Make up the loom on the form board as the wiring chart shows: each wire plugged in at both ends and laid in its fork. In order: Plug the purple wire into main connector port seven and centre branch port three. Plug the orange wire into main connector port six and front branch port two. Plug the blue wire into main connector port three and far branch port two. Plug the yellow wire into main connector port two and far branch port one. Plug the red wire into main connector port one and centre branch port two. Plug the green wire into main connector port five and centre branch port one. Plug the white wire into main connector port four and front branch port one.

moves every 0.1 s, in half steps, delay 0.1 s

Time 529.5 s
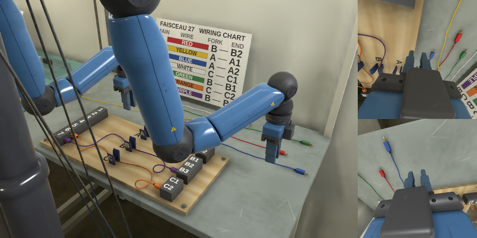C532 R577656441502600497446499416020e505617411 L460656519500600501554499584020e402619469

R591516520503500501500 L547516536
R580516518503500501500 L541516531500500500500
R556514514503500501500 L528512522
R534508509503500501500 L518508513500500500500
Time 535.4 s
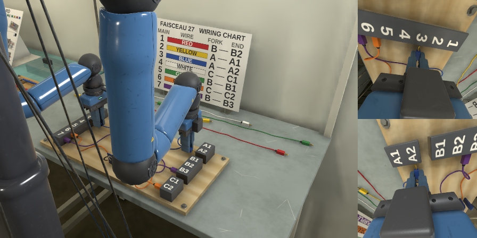C532 R510666466500600500446500416011e478619393 L430666502500600500554500584011e377617444

hold
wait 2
L500500500
R502500499 L498500501
R503500498 L497502502
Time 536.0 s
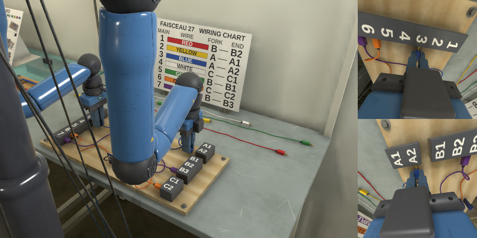C532 R510666465500600500446500416011e478620393 L430666503500600500554500584011e377617444

R505500497 L494502502
R508500495 L491500504
R507500493 L492498505
R508500495 L492500505
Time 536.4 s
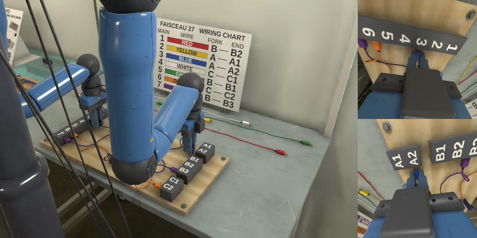C532 R511666464500600500446500416011e478619393 L429666503500600500554500584011e377617443

R510502494 L490500506
R512500492 L488500508
R512502492499500498500 L487500509
R513502491 L485500510
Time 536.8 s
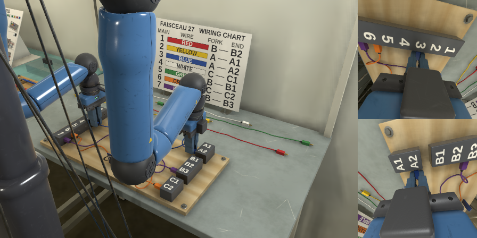C532 R513666463499600501446500416011e478619393 L427666504501600499555500584011e378617442

R513502491
hold
hold
R508502495495500492500
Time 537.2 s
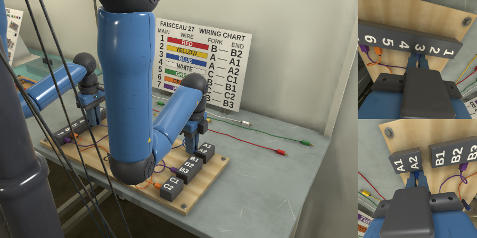C532 R513666463498600502446500416011e477619393 L426666505502600499555500584011e378617442

R505502497491500487500
R503502498491500487500
R503500498494500490500
R502500499496500493500
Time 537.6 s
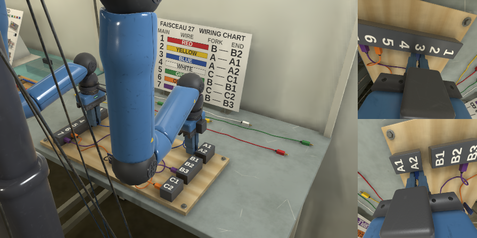C532 R513666463504600497446500416011e478620393 L426666505501600499554500584011e378617442

hold
R502498499
hold
hold
R503498498
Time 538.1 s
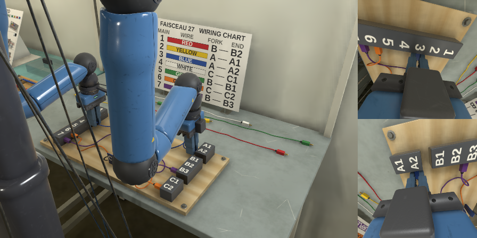C532 R514666463507600496446500416011e478620393 L426666505501600499554500584011e378617442

R505498497
R507498496
R507498496
hold
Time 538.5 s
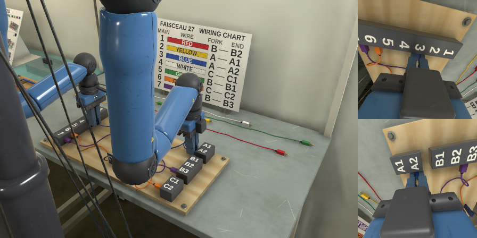C532 R514666463506600496446500416011e478619393 L426666505501600499554500584011e378617442

hold
R502500499498500497510 L497500502502500503510
R498500501498500497509 L500500500502500503509
hold
L502500499500500500500
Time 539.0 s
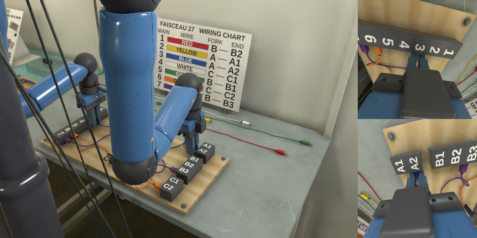C532 R514666463507600496446500416011e478619393 L426666505500600500554500584011e378617442

hold
hold
hold
hold
R498478501 L500480500
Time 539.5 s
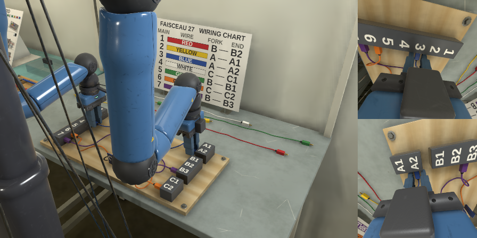C532 R514666463507600495446500416020e478620393 L427666505500600500554500584020e378617442

R498458501503500501500 L498460504
R502450506504500500500 L491450515502498499500
R504452509503500501500 L483452530
R506468517501498502500 L472470553500496500500
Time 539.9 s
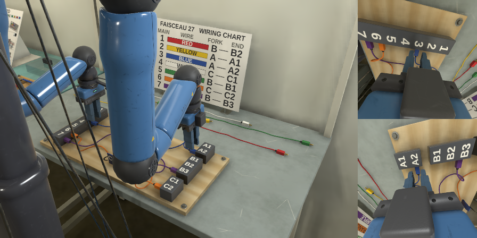C532 R514657464508600498446502416020e479620395 L425657507501600501554499584020e380618444

R508490523501498502500 L462490574501494502500
R507500529501498502500 L455500586501492502500
R508500531501496502500 L452500592501492502500
R509500532501496502500 L449500595501492502500
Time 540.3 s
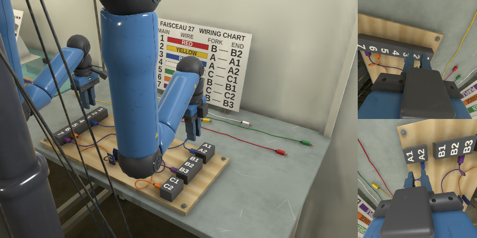C532 R515655469506600499448502415020e482620401 L417655523501600501550499587020e389620454

R508500531501498502500 L449500595500492500500
R508500531501496502500 L449500595500492500500
R509500537501496502500 L449500595501492502500
R514502551501496502500 L452504595501492502500
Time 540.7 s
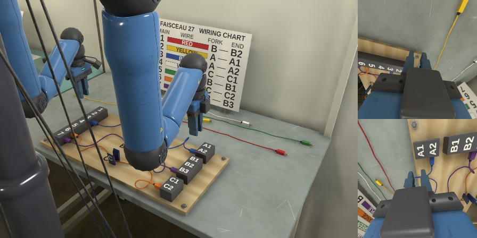C532 R517655476505600499450502413020e485620408 L405655544501600500544499590020e393619471

R520504568499492503500 L452506592501492502500
R523508585499490503500 L460510578501494502500
R527512597501490502500 L469512563501496502500
R527514601501490502500 L475514549500496500500
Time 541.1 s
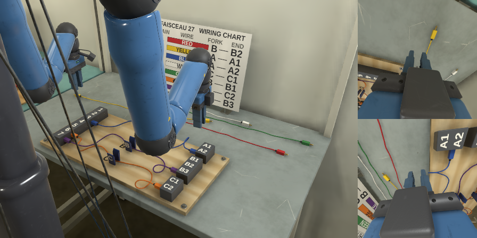C532 R521656490503600499455501411020e489618419 L396656561500600500540500592020e393617483

R526512600501490502500 L478512540500496500500
R524510589501490502500 L481512534
R520508575501492502500 L483510530501498502500
R515506552504496502500 L490506521500498500500
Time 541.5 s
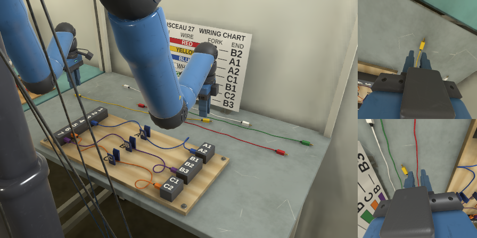C532 R527660514501600499462499407020e498609442 L391660571500600500537500593020e391614493

R509504532503496501500 L494502513500498500500
R504500514 L496500505
hold
hold
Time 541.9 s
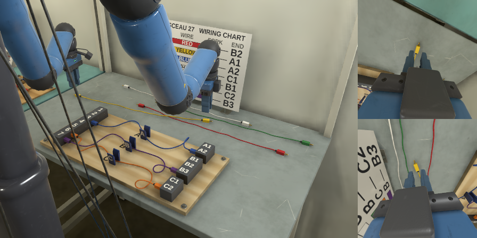C532 R529660520501600500464500407020e500607446 L390660574500600499536501593020e391613495

hold
R498516501501494502500 L505514497500504500500
R498530504501486502500 L509530496500506500500
R496540505500482500500 L511540495502508499500
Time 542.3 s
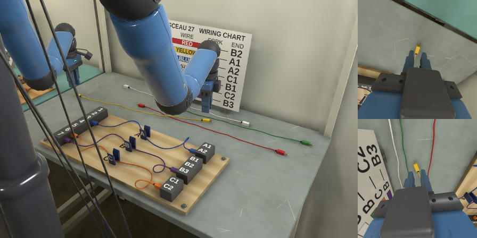C532 R529663520500600500468500405020e500607446 L390663574500600499538501593020e391613494

R495542503500482500500 L509542496502508499500
R497538502 L505540497
R498530501500496500500 L502532499500502500500
R500518500 L502518499
